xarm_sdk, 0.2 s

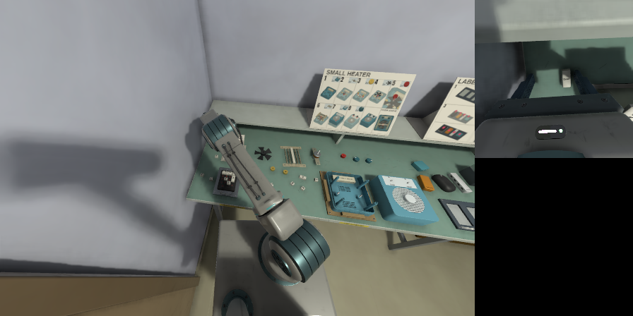R 718 297 14, 29 -3 -96, -9 -100 0, 80. Base. Camera -3 151 767, 60 1 -80, 1 -100 0
arm.set_servo_cartesian([718.1, 297.5, 14.5, 179.9, -17.2, -5.1])
arm.set_gripper_position(621)
base.move(0.0, 0.0, 0.0)

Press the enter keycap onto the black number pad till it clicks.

arm.set_servo_cartesian([718.2, 296.9, 15.2, 179.8, -17.2, -5.1])
arm.set_gripper_position(622)
base.move(0.1, 0.0, 0.0)
